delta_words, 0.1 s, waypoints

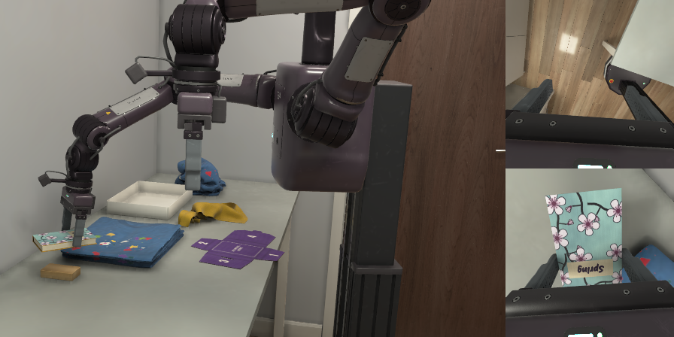R -448 521 1454, -13 99 -8, -55 0 83, 89. L -79 195 852, 0 100 0, -8 0 100, 110. Base. Camera 636, 1 21 98, 100 -5 0

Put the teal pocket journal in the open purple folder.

R right 38 up 16 near 5 ccw 35 close 10 L right 0 tipaway 0 B500500500
